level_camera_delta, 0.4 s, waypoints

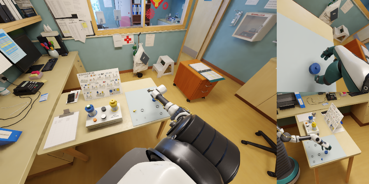R 172 726 656, -1 100 0, -2 0 100, 60, tips 15 9 124, 24 84 125, 6 84 125, -10 40 66, -21 39 59. Base. Head -43 45. Camera 1561, 0 71 70, 100 0 0

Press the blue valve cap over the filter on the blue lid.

R500506500500500500501t500500500i500500500r500500499l500500500 B500500500
